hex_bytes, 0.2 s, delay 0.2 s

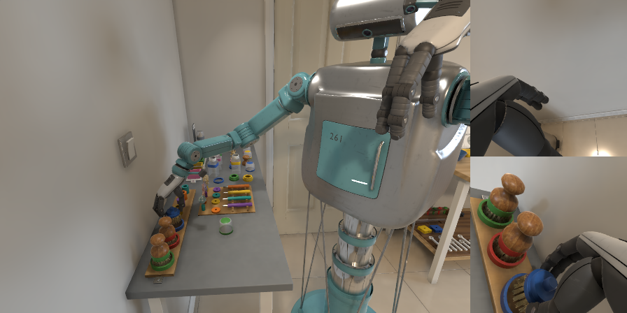R -252 494 735, 1 100 0, -81 0 -59, 44, tips 15 15 124, 24 75 125, 6 75 125. L 220 78 305, 0 100 0, 82 0 57, 96, tips 15 12 123, 21 -106 124, 4 -106 125. Base. Camera 570, -2 37 93, 100 5 0

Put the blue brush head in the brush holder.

8038028817FA828800B1F800800800800800800800800800800800800800800800000800800800800800800800800800800800800
